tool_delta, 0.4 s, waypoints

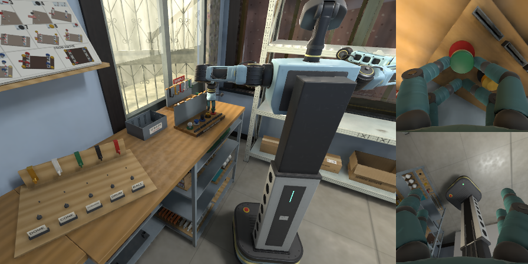R 822 405 1155, 0 100 0, 67 0 -74, 112, tips 19 -66 131, 19 66 131, -19 66 131, -19 -66 131. L 99 611 1344, 0 100 0, 4 0 -100, 28, tips 19 22 131, 19 -22 131, -19 -6 126, -19 7 126. Base. Camera 676, 0 52 86, 100 0 0

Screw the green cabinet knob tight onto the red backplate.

R500500500500500500500i500500500m500500500r500500500 L501497500500500513485t500490497i501516494m500503499r500497499 B500500500
